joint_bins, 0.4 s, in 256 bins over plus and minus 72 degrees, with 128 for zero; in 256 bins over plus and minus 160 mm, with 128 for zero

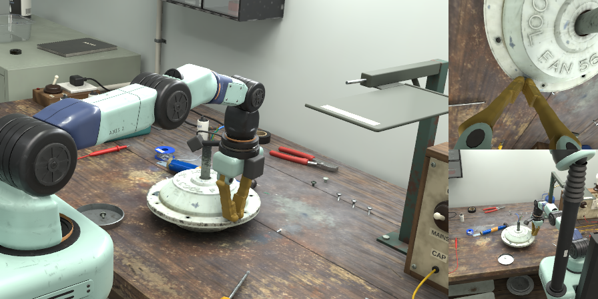R joints -10 76 30 3 71 -91, 485 86 62, 4 6 -100, 98 17 5, 0. Torso joints 685. Camera -293 -725 599, 63 69 -35, 75 -66 7

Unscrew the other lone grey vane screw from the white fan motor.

127 120 142 127 120 149 41 128
